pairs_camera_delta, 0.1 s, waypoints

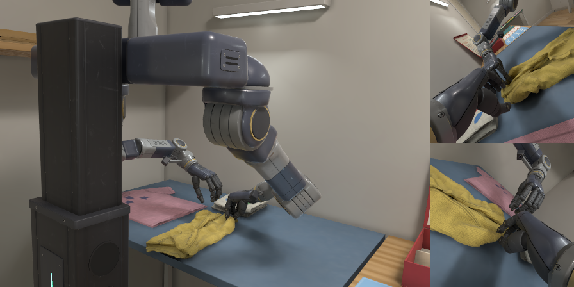R 59 267 1297, -29 90 33, -75 -42 50, 0, tips 15 47 121, 26 54 125, 3 56 125, -12 50 122, -28 52 109. L -28 204 1352, 22 98 -3, -78 19 59, 36, tips 15 -21 125, 21 -72 126, 4 -72 125, -13 -73 122, -28 -75 109. Base. Camera 484, 4 -99 -16

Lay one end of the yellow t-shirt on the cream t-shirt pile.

R: position x=+2 y=-2 z=-2 thumb thumb_x=+4 thumb_y=+25 thumb_z=-14 index index_x=-7 index_y=-18 index_z=-9 middle middle_x=+1 middle_y=-9 middle_z=-4 ring ring_x=+0 ring_y=+0 ring_z=+0 little little_x=+0 little_y=+2 little_z=+0 | L: position x=+4 y=+9 z=-3 grip=+1 thumb thumb_x=+0 thumb_y=+0 thumb_z=+0 index index_x=+0 index_y=+0 index_z=+0 middle middle_x=+0 middle_y=+0 middle_z=+0 ring ring_x=+0 ring_y=+1 ring_z=+0 little little_x=+0 little_y=+0 little_z=+0 | base forward=-1 left=-1 turn_left=+0.0
